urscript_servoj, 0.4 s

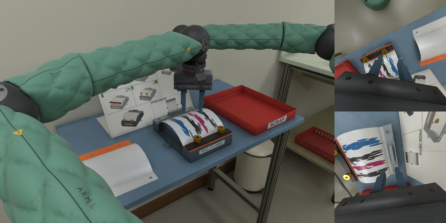R joints 115 40 -109 86 -71 89 -44, 873 -257 168, -1 0 -100, 100 -7 -1, 26. L joints 111 17 -91 101 -70 91 -140, 668 -126 213, 0 0 -100, 68 73 0, 41. Torso joints 527. Base. Camera 150 355 597, 70 -52 -49, -60 -80 -2
servoj([2.0017, 0.7055, -1.9089, 1.5054, -1.2425, 1.5449, -0.7634]) # right
rq_move(195) # right
servoj([1.9387, 0.3020, -1.5939, 1.7576, -1.2172, 1.5914, -2.4361]) # left
rq_move(160) # left
set_torso([0.527])
set_base([0.000, 0.000, 0.0000])

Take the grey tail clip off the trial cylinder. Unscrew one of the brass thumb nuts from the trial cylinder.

servoj([1.9615, 0.6671, -1.9141, 1.4809, -1.2581, 1.5025, -0.7329]) # right
servoj([1.8672, 0.2421, -1.6163, 1.7354, -1.2904, 1.5489, -2.5981]) # left
set_base([0.000, 0.000, 0.0002])
